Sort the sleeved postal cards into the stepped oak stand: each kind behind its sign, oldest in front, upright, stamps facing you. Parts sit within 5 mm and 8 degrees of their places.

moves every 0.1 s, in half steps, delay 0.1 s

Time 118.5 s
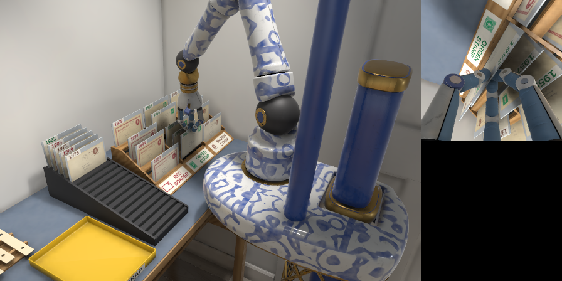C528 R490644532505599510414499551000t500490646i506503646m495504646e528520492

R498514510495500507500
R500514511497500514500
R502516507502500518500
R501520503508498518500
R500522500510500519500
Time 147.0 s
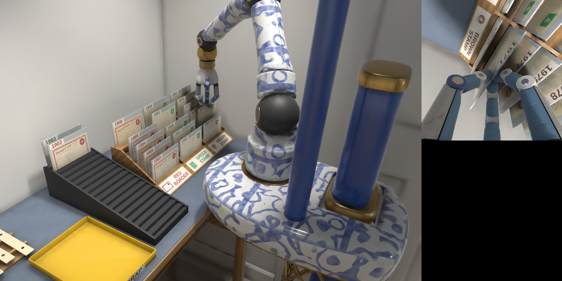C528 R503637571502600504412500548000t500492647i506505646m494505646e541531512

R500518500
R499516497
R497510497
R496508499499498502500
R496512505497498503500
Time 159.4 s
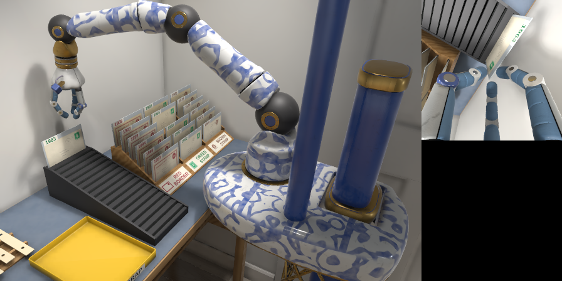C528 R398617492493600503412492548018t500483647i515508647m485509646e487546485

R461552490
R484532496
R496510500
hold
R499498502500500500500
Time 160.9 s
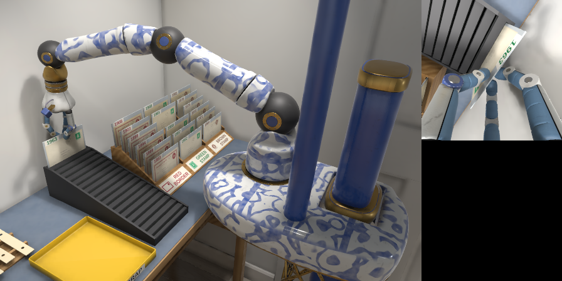C528 R393633489494600503412494548008t500489647i510506647m489507647e477559483

R503498499t500501500i495497500m505497500
R503496499t500499500i499499500m505497500
R500490500m505496499
R500484500t500505498i496497498m503498498
R501468498t500509496i491495495m505496496
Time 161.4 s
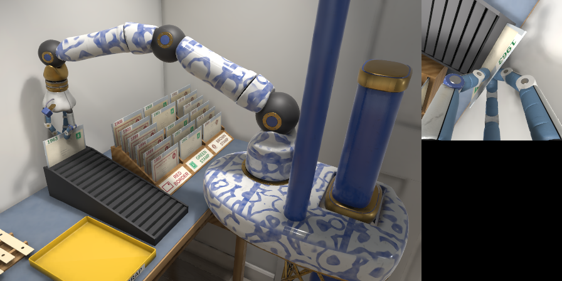C528 R393631489494600503412493548004t500488647i508505647m493504647e478558483

R506450500t500512495i487493493m509494494
R521432512i488492493m511493493
R541420528501500498500i489492493
R559422541m511493493e551440528
R572432553500500496500
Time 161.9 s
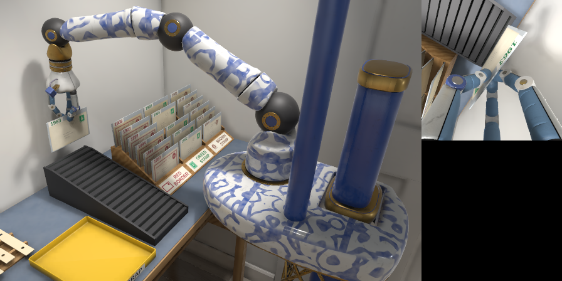C528 R399616493494600503412493548000t500491647i506505647m494504647e482550484

R580444560
R583452563500500496500
R586462566
R587470571500500496500
R588478572
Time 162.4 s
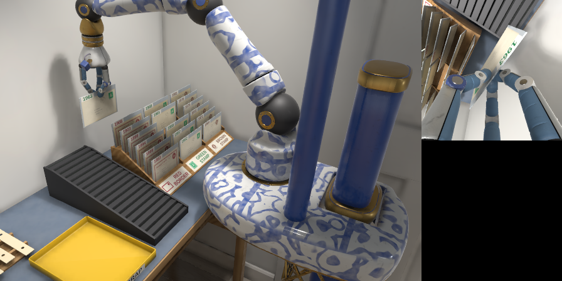C528 R420603509496600503412495548000t500491647i506505647m494504647e500535491

R591482570501502496500
R591486570501502496500
R591490570500500496500e559476514
R589496570500500496500e555482514
R592502569500500496500
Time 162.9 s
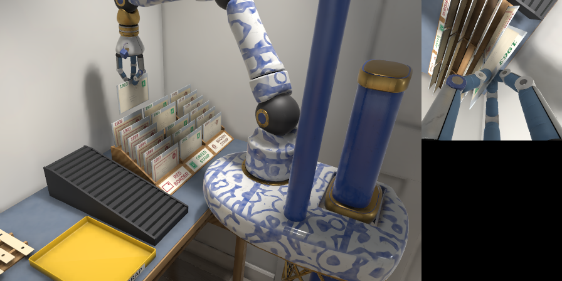C528 R444599528498600503412497548000t500491647i506505647m494504647e517525494

R594510563501500496500
R593522559501500496500
R579548545501500496500
R563574530500500496500
R539590515
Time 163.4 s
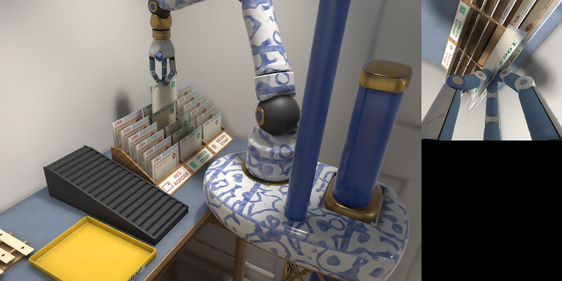C528 R466607542501600504412499548000t500491647i506505647m494504647e530521495

R521594506501500496500
R508580501
R503558499
R501528498
R500508500
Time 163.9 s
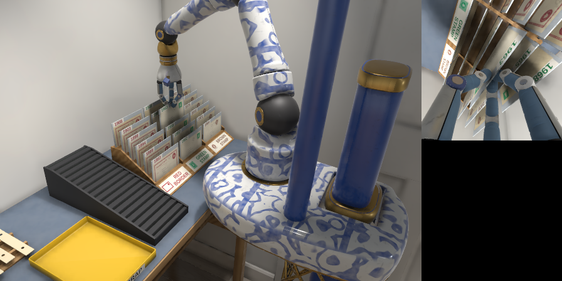C528 R471627543503600504412501548000t500491647i506505647m494504647e528525500

R500500500
hold
hold
R501502498500498504500
R501508498502496507500
R502514501
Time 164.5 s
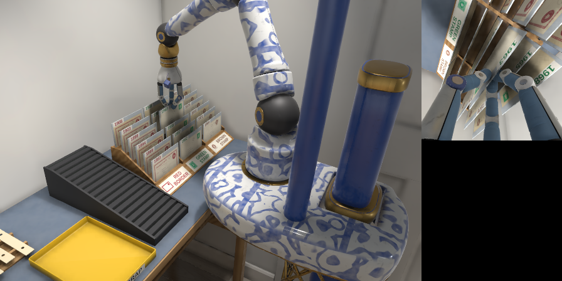C528 R471627543501600504412499547000t500491647i506505647m494504647e528525500

R502516501i490492493m510494493
R499514497
R497510497
R496510500499500502500e502506511
R496512505497500503500
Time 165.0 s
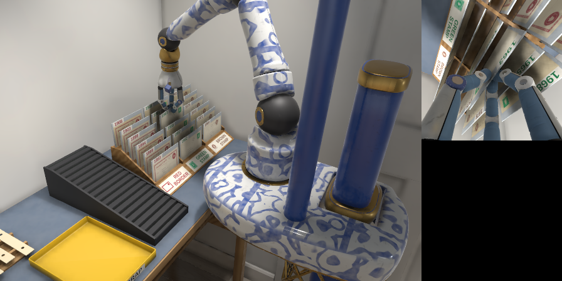C528 R470631543500600505411498546000t500491647i506504647m494504646e528525501

R498514510496500505500
R498514510495500509500
R499518508500500513500
R500522504506500517500
R500522500510500519500
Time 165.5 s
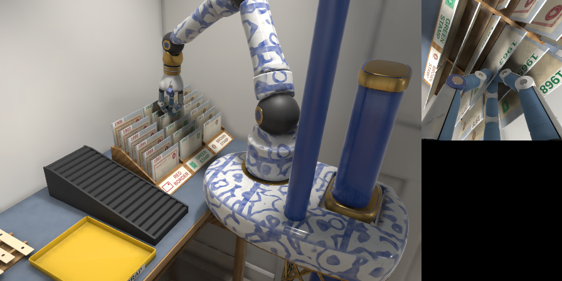C528 R469635545492600503412492546000t500491647i506504647m494504646e530527505

R501518498511500517500
R500510500507500511500t499510494i491491493m510493493
hold
hold
Rt500509496i489493493
hold
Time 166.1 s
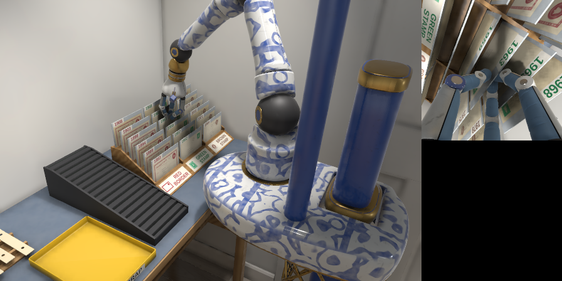C528 R469638545482598508413481546000t500491647i505505647m494505646e533526504

Rt500505497i494495495m506496496
R497500501t500498499i503500499m498500499
R497498503t500493500i508503500m492504500
R497494501t500493500i509504500
R500480500t500494500
R503460499t500497500
R511432493t500499500
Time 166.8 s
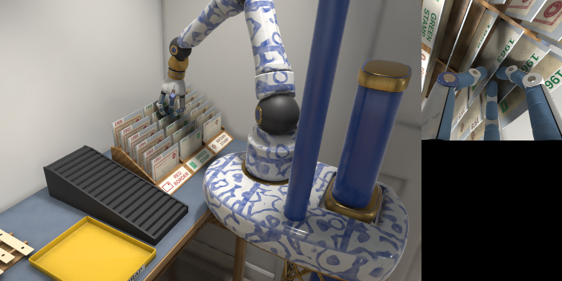C528 R469636545482598508413480546017t500483646i514508646m486508646e533525503

R522412487t500497500i503502500m496502500
R546416474t500492500i508504500m492504500
R562436466t500488500i510506500m489506500
R562462466t500491500
R549482471
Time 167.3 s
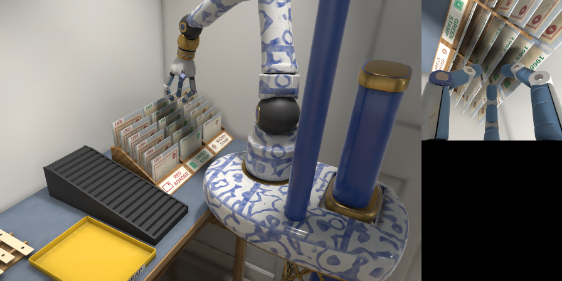C528 R479617540482598509413480546036t500473646i522513646m478513646e542516488

R529496485
hold
R503500499
hold
hold
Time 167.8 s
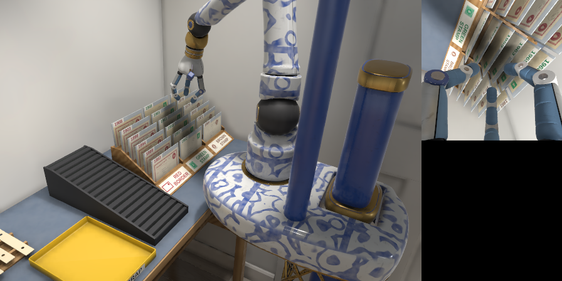C528 R484616537482598509413480546043t500471646i525515646m474515646e544513481

hold
hold
hold
hold
hold
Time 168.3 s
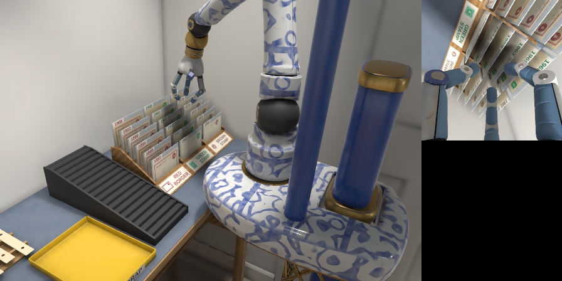C528 R484616537482598508413480546043t500471646i525515646m474515646e544513481

done
